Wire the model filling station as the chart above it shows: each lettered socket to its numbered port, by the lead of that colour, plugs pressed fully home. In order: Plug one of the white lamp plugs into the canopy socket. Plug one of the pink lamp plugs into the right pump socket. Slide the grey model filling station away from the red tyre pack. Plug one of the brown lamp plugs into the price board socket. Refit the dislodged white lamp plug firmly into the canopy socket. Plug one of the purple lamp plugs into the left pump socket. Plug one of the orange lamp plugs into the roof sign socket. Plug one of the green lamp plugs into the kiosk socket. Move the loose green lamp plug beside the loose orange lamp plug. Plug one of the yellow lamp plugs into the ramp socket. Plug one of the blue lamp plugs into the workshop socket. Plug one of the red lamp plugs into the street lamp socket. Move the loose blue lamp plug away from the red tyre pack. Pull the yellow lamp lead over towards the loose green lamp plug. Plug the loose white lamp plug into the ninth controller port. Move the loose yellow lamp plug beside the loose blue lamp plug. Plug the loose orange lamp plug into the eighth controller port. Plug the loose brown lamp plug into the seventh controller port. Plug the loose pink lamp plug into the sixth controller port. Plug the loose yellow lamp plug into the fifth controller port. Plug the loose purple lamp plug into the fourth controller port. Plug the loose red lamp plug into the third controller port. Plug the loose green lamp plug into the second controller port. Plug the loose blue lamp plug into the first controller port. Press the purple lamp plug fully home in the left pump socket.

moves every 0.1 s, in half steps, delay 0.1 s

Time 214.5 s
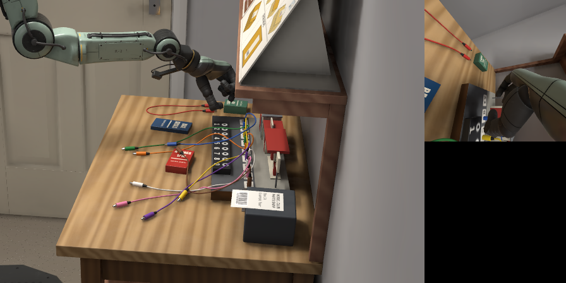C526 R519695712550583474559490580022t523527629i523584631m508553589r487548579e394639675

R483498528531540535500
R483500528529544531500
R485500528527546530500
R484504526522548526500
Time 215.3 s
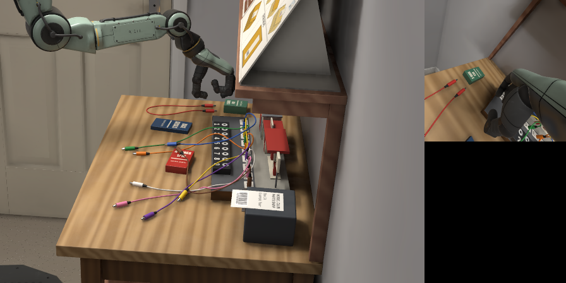C526 R510697725499600496598501519022t523527629i523584631m508552589r487548579e402636682

R482510524514556506500
R482510524514556504500
R482508524514554500500
R482510522512554496500
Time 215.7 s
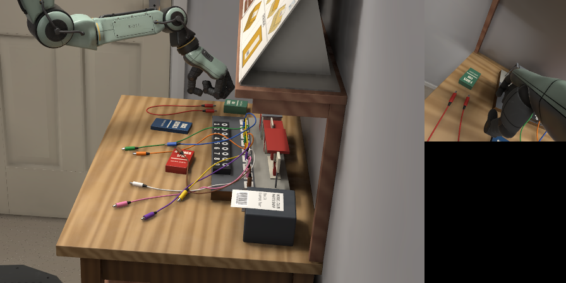C526 R506699731496599509597506477022t523527629i523584631m508552589r487548579e403635686

R480512522512552492500
R482512524512552488500
R482512522512550486500
R482512522512548484500
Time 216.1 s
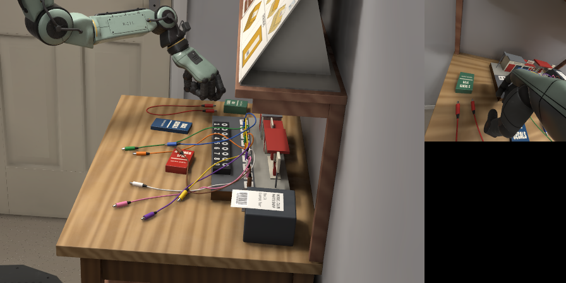C526 R502701736509598518580504440022t523527629i523584631m508552589r487548579e401635690

R480516522512548482500
R484516522512544480500
R486518522512540480500
R488516518510532482500
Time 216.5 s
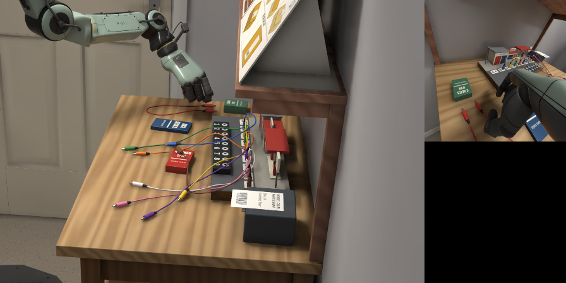C526 R499704741530593520555500417022t523528629i523584631m508552589r487548579e400634695

R492516514506524486500
R496512510504514492500
R498506506
hold
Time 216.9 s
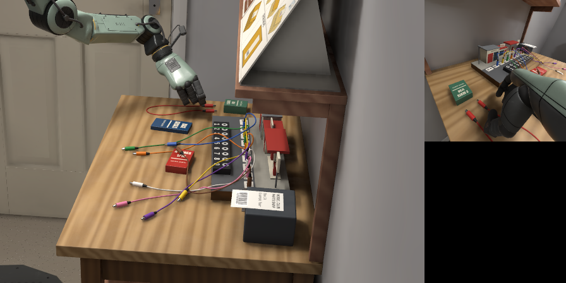C526 R498707744541589519542500409022t523527629i523584631m508552589r487548579e402632701

hold
R514512504t500501500i500499500
R526524510t499504500i500496500
R530528511t499505500i500495500
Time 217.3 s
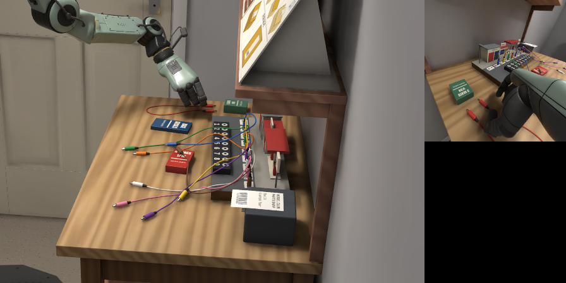C526 R501710745541589519542500409020t522529629i523583631m508552589r487548579e406629704

R528530509t500504500i501495500
R518528506502500500500i501495500
R506524502t500502500i500495500
R500516500t500502500i500495500
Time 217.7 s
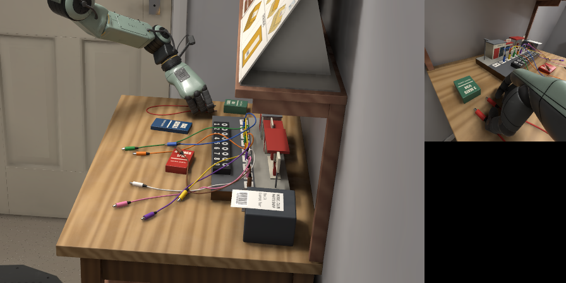C526 R505716747541589519542500409012t522533629i524577631m508552589r487548579e413623710

Rt500503500i500495500
Rt500504500i501495500
Rt500504500i501495500
Rt500504500i501495500
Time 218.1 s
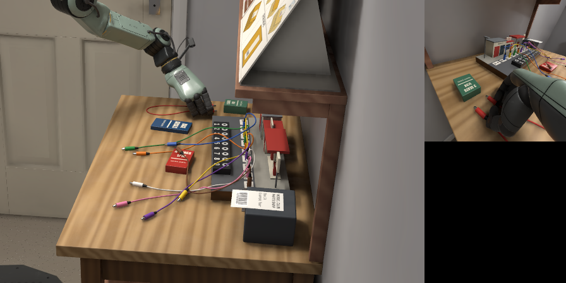C526 R505717747541589519542500409005t522537629i524571631m508552589r487548579e414623711

Ri500495500
Rt500503500i500495500
Rt500504500i501495500
Rt500505499i501495499
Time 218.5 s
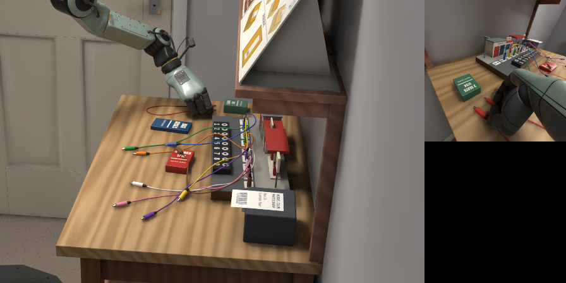C526 R505717747541589519542500409000t522540629i525566631m508552589r487548579e414623711

Rt500502498i500498498
Rt500503498i500497497m500500497r500500497
Rt501503498m500500496r500500496
Rt501504498i501495498
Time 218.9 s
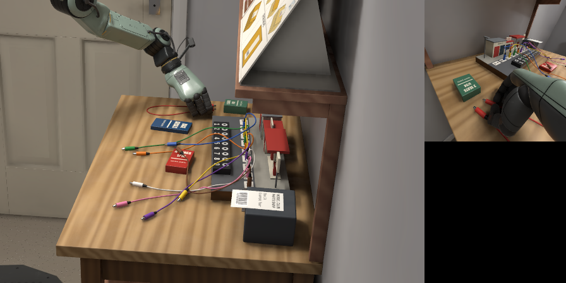C526 R505717747541589519542500409000t522541629i525565631m508552588r487548578e413623711

Rm500500496r500500497
R500498500t501505498m500500496r500500497
R500492500t501506498i501494497m500500496r500500497
R500484500t501507497i501493496m500500496r500501497
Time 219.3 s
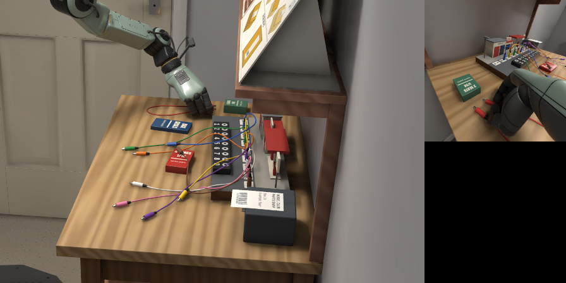C526 R505717747541589519542500409000t522541629i525565631m508552583r487549573e413623710

R504472496498498504500t501508497m500500496r500501497
R508462492496494508500i502492496r500501497
R514454488494482512500m500501497r500501497
R518452486492472520500
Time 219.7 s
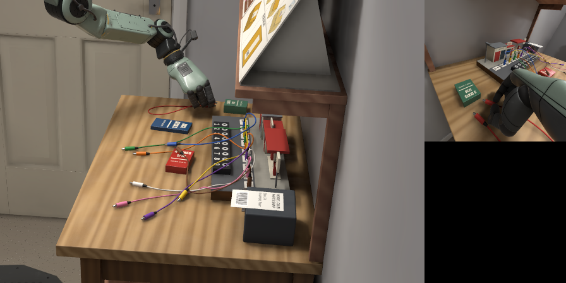C526 R507708745535592519548500412000t522541629i526564632m508553578r487550569e410627704

R520456484492468524500
R520460484492464522500m500501499r500502499
R520462484492460522500
R522462484490456522500
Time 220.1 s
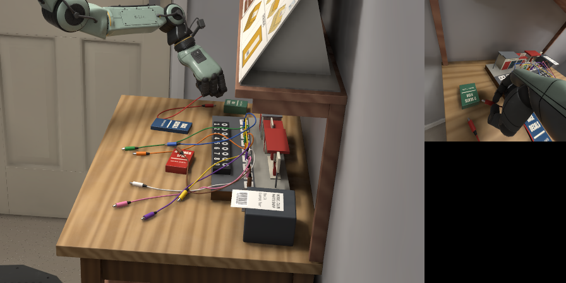C526 R510700742515597520566505425000t522541629i526564632m508554576r486551568e410629699

R524464482492452520500
R524468480492448516500
R524470480492446514500
R522470482494446512500
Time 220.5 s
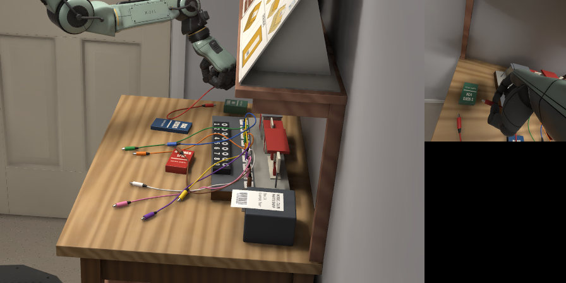C526 R514692737492599514590513459000t522541629i526564632m508554576r486552567e415628694

R522472482494444506500
R522476480494442502500
R520480478492440498500
R520480478492440494500
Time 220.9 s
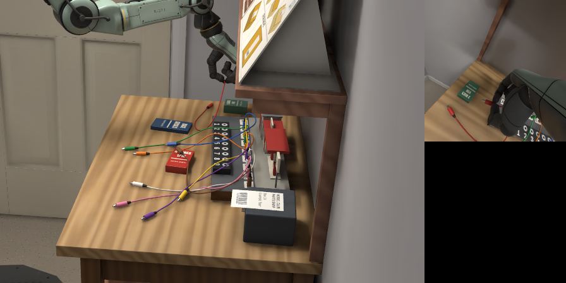C526 R518687733485599505599515496000t522541629i526564632m508554576r486552567e418627691

R520484478492442490500
R520486478492442484500
R516490478490442480500
R516492478488446476500
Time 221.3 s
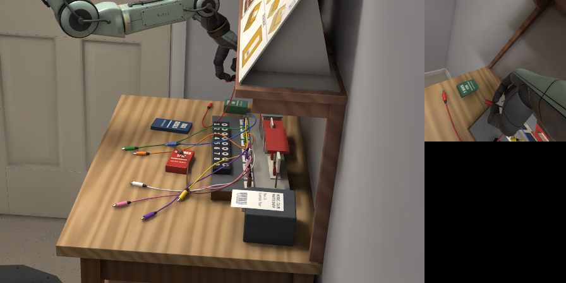C526 R523684728495600493592507539000t522541629i526564632m508554576r486552567e419628687

R516494478485448472500
R514500476483450468500
R514506476481454464500
R516510478479458462500
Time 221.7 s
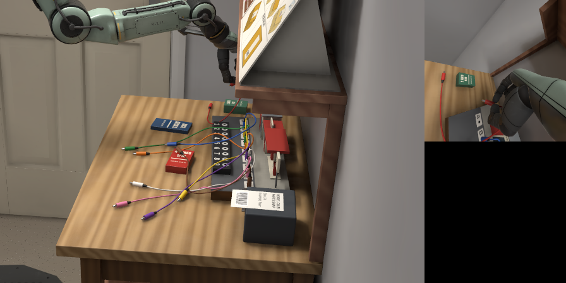C526 R528683722523596484569496572000t522541629i526564632m508554576r486552567e416631682

R516516478477460462500t502508497i501491495
R514524476475464460500
R514530478473470460500
R514538480473474462500
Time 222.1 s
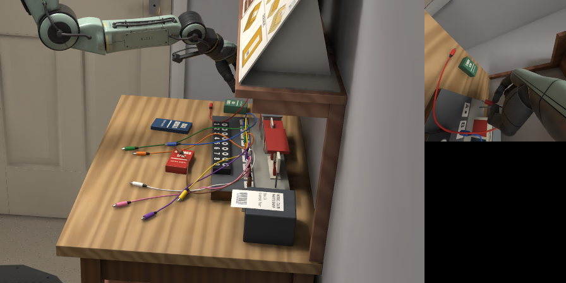C526 R532686717555581479544494590000t522541629i526564632m508554576r486552567e409634678

R514542484479480470500
R512544486486488480500
R508534490492494488500
R504518496
